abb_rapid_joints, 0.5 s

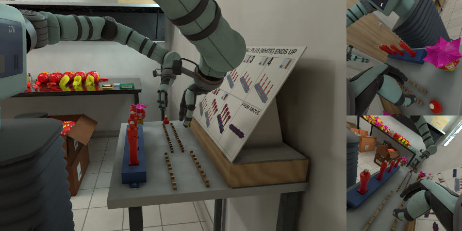R joints 111 43 -121 76 -25 59 92, 520 -70 932, -24 1 -97, 4 100 0, 30, tips 13 18 105, 18 60 105, 4 61 105. L joints 89 67 -107 67 -54 85 35, 514 336 869, 6 -1 -100, 40 92 1, 37, tips 13 -15 105, 17 -64 106, 3 -64 105. Torso joints 229. Base. Camera 405 -629 1107, 14 95 -28, 99 -15 0
T_ROB_R: MoveAbsJ [111.2,42.9,-121.0,76.0,-25.0,58.7,91.7], vmax, fine, tool0;
T_ROB_R: g_MoveTo 30.5;
T_ROB_R: Set_thumb [13.0,17.6,104.5];
T_ROB_R: Set_index [18.1,60.5,105.3];
T_ROB_R: Set_middle [3.9,60.8,105.4];
T_ROB_L: MoveAbsJ [88.6,67.4,-107.0,66.8,-53.9,85.0,35.2], vmax, fine, tool0;
T_ROB_L: g_MoveTo 37.0;
T_ROB_L: Set_thumb [12.9,-14.5,104.7];
T_ROB_L: Set_index [17.3,-64.1,105.6];
T_ROB_L: Set_middle [3.1,-64.1,105.4];
Set_torso [229.1];
Set_base [0.0,0.0,0.0];

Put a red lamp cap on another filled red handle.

T_ROB_R: MoveAbsJ [111.1,43.0,-121.0,76.0,-25.0,58.8,91.6], vmax, fine, tool0;
T_ROB_R: g_MoveTo 30.3;
T_ROB_R: Set_thumb [13.1,17.0,104.6];
T_ROB_R: Set_index [18.1,60.0,105.4];
T_ROB_R: Set_middle [3.9,60.4,105.4];
T_ROB_L: MoveAbsJ [80.1,64.7,-104.9,54.3,-46.6,81.6,42.3], vmax, fine, tool0;
T_ROB_L: g_MoveTo 37.3;
T_ROB_L: Set_thumb [13.5,-14.5,104.2];
T_ROB_L: Set_index [17.3,-64.5,105.5];
T_ROB_L: Set_middle [3.1,-64.1,105.5];
Set_base [0.0,-0.1,0.0];
